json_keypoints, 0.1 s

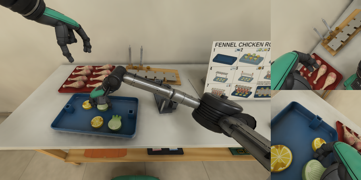R 459 169 21, 0 0 -100, 23 97 0, 69, tips 15 4 124, 24 87 125, 7 88 126, -10 41 60, -22 39 55. L 507 202 274, 1 -1 -100, -94 34 -1, 64, tips 15 -7 125, 24 -86 126, 6 -86 125, -10 -41 66, -21 -39 60. Base. Head 0 34. Camera 167 0 426, 71 0 -71, 0 -100 0
{"right": {"points": [459.8, 169.5, 140.6, 449.4, 126.0, 20.8, 469.4, 212.3, 20.5], "thumb": [15.0, 4.3, 124.4], "index": [23.7, 87.4, 125.3], "middle": [6.6, 88.5, 125.7], "ring": [-9.7, 40.9, 59.8], "little": [-21.7, 39.3, 54.8]}, "left": {"points": [506.3, 203.2, 394.1, 467.6, 216.8, 273.8, 546.6, 188.1, 274.5], "thumb": [14.8, -7.1, 124.7], "index": [23.7, -86.3, 125.6], "middle": [6.2, -86.1, 125.3], "ring": [-9.9, -40.7, 65.8], "little": [-20.9, -39.5, 59.7]}, "base": [0.0, 0.0, 0.000], "head": [0.002, 0.601]}

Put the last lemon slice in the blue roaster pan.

{"right": {"points": [459.6, 169.6, 149.7, 449.1, 125.9, 29.9, 469.2, 212.6, 29.6], "thumb": [15.0, 5.0, 124.4], "index": [23.6, 87.9, 125.3], "middle": [6.5, 89.1, 125.7], "ring": [-9.7, 39.9, 62.2], "little": [-21.7, 39.2, 56.1]}, "left": {"points": [505.7, 195.3, 398.2, 465.9, 209.3, 277.8, 547.1, 179.9, 278.6], "thumb": [14.8, -6.6, 124.7], "index": [23.7, -86.7, 125.6], "middle": [6.2, -88.1, 125.3], "little": [-21.4, -39.5, 59.0]}, "head": [-0.001, 0.601]}
